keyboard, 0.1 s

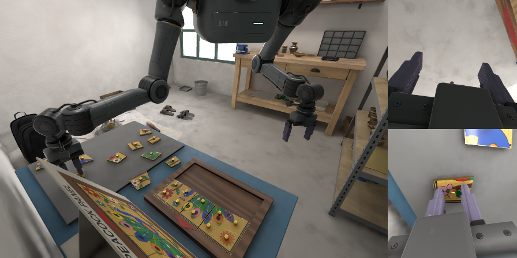R -428 460 488, 0 100 0, 65 0 76, 29. L 466 444 705, 0 100 0, -99 0 -12, 94. Base. Camera 496, 0 49 87, 100 0 0

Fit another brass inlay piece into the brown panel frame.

R> f1
